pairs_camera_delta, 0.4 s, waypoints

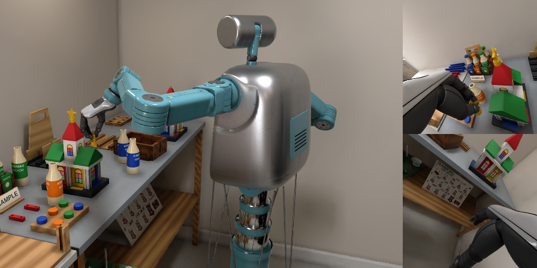R 205 62 1974, 4 96 26, -83 -12 54, 96, tips 15 -12 123, 21 106 124, 4 106 125. L -365 -1 1340, -14 87 48, 87 -12 48, 2, tips 15 -37 124, 21 -53 126, 4 -55 125. Base. Camera 664, 4 -95 -31

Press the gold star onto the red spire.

R: position x=+0 y=+0 z=+1 rotation rx=-0.1 ry=+0.0 rz=+0.0 | L: position x=+1 y=+0 z=+1 rotation rx=-0.1 ry=+0.0 rz=+0.0 grip=-2 thumb thumb_x=+1 thumb_y=-10 thumb_z=-3 index index_x=-1 index_y=+8 index_z=-3 middle middle_x=+0 middle_y=+3 middle_z=-1 | base forward=+34 left=-62 turn_left=-10.6
